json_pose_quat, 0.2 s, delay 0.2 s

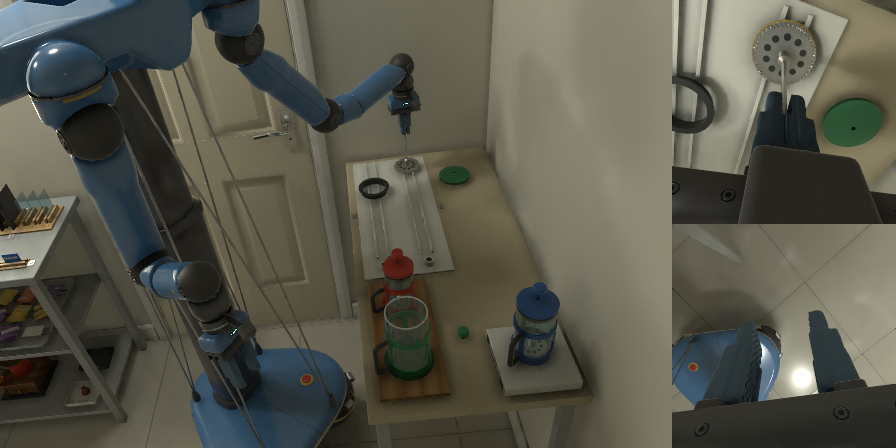R 401 -301 216, 28 -8 -96, 7 -99 10, 39. L 215 727 155, 0 0 -100, 73 68 0, 5. Base. Camera 1020 -719 1136, -48 61 -63, 83 54 -12
{"right": {"position": [0.401, -0.301, 0.216], "rotation": [0.045, 0.988, 0.044, 0.139], "gripper": 0.039}, "left": {"position": [0.215, 0.727, 0.155], "rotation": [0.002, -0.400, -0.916, -0.001], "gripper": 0.005}, "base": [0.000, 0.000, 0.000]}

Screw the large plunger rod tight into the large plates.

{"right": {"position": [0.401, -0.300, 0.216]}, "left": {"position": [0.214, 0.726, 0.152], "rotation": [0.001, -0.756, -0.655, -0.001], "gripper": 0.001}}
